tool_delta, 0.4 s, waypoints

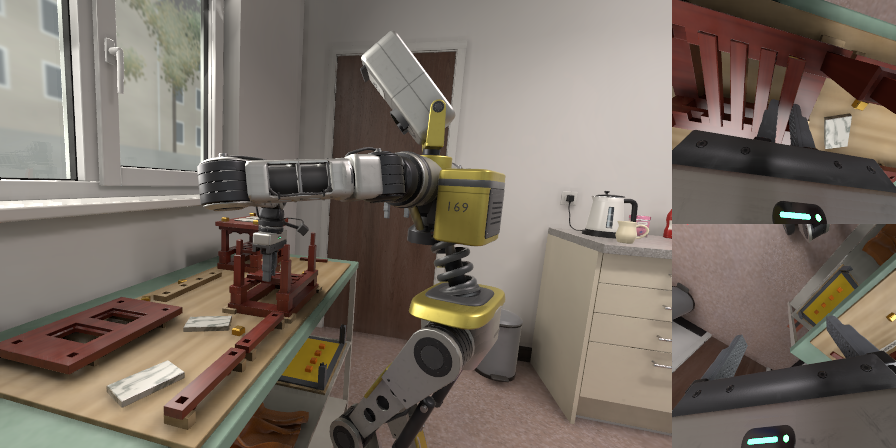R 247 112 1249, 0 100 0, -77 0 -64, 110. L -166 256 830, -2 100 0, -23 -1 -97, 17. Base. Camera 357, 1 13 99, 100 -5 0

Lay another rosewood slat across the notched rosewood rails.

R500500500 L501500499500494501483 B500500500
